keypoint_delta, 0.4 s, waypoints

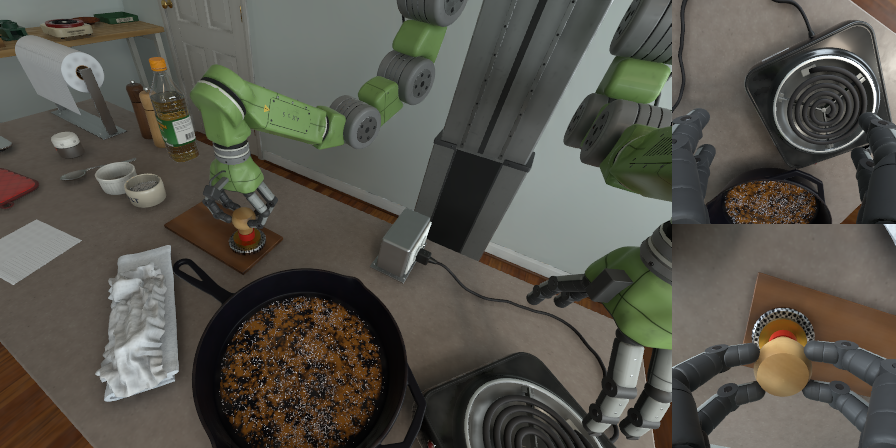R -165 444 497, 0 100 0, -97 0 24, 34, tips 18 -26 130, 18 24 131, -18 23 130, -18 -24 130. L 300 333 171, 0 100 0, -7 0 -100, 126, tips 18 74 147, 18 -74 147, -18 -74 147, -18 74 147. Base. Camera 523, 4 67 74, 100 -6 0

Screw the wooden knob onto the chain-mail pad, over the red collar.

R500498499507499507496501495t500499500i500501500m500501500r500499500 L499500499500501501500501501 B500500500
